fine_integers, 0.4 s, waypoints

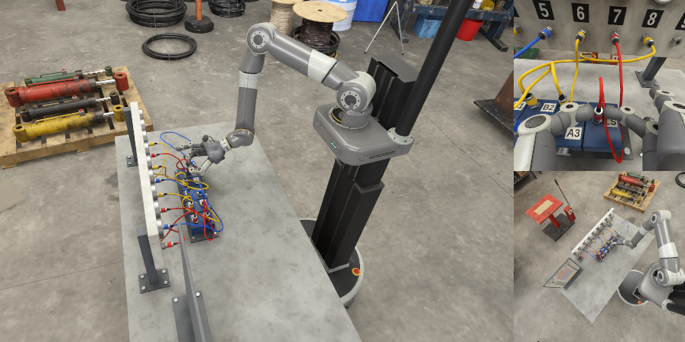R 629 -237 938, 88 -5 -47, -5 -100 1, 13, tips 0 -20 158, 30 94 177, 0 16 161, -30 94 177. Base. Camera 835 868 1989, -32 -65 -69, -93 37 8
62914,-23656,93756,26632,-585,15910,1343,0,-2033,15777,3035,9411,17674,0,1641,16145,-3034,9435,17653,0,0,0

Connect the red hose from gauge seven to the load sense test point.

63544,-23737,94021,26876,-796,15602,1402,0,-1992,15765,3034,12088,16009,0,1741,16045,-3034,11876,16190,-4,0,5
